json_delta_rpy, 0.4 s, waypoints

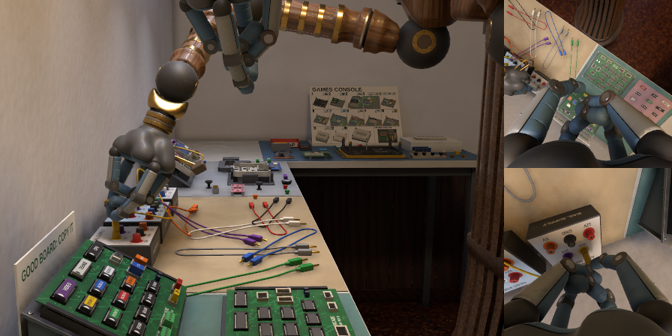R 767 89 93, 40 23 -89, 77 44 46, 0, tips 0 21 147, 10 10 171, 0 -24 108, -11 9 171. L 537 366 364, -22 -30 -93, -96 26 14, 0, tips 0 -19 150, 20 0 179, 0 24 109, -20 0 179. Base. Camera 581 1175 383, -6 -98 -18, -100 6 0

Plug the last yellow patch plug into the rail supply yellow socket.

{"right": {"position": {"x": 6.0, "y": 2.1, "z": 4.3}, "rotation": {"roll": -0.6, "pitch": 1.5, "yaw": 0.1}, "thumb": {"thumb_x": 0.0, "thumb_y": 5.7, "thumb_z": -5.8}, "index": {"index_x": -18.2, "index_y": -10.1, "index_z": -9.5}, "middle": {"middle_x": 0.0, "middle_y": -1.3, "middle_z": 6.0}, "ring": {"ring_x": 19.6, "ring_y": -10.0, "ring_z": -9.6}}, "left": {"position": {"x": 4.6, "y": 1.1, "z": -1.2}, "rotation": {"roll": 0.0, "pitch": 0.1, "yaw": 0.0}, "thumb": {"thumb_x": 0.0, "thumb_y": -6.8, "thumb_z": -8.5}, "index": {"index_x": -0.2, "index_y": -0.8, "index_z": 0.0}, "middle": {"middle_x": 0.0, "middle_y": 2.3, "middle_z": 4.7}, "ring": {"ring_x": -0.4, "ring_y": -0.4, "ring_z": -0.4}}, "base": {"forward": 0.2, "left": 0.0, "turn_left": 0.0}}
